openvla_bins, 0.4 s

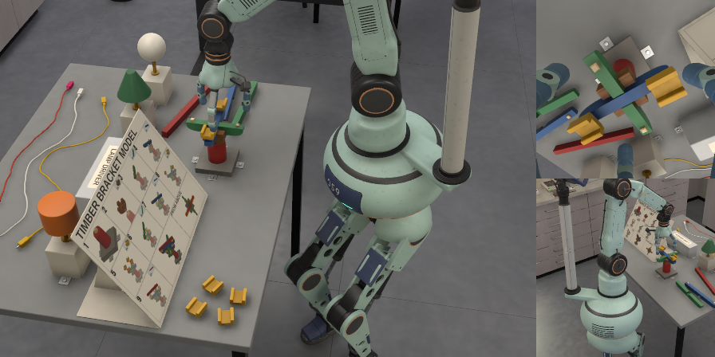R -116 -167 1703, 0 74 67, -96 19 -21, 112, tips 0 -64 147, 56 32 147, -56 32 146. Base. Camera 1225, -1 -73 -68

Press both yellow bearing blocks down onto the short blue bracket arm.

136 126 139 128 179 175 201 128 128 128 128 128 128 128 128 128 128 128 128
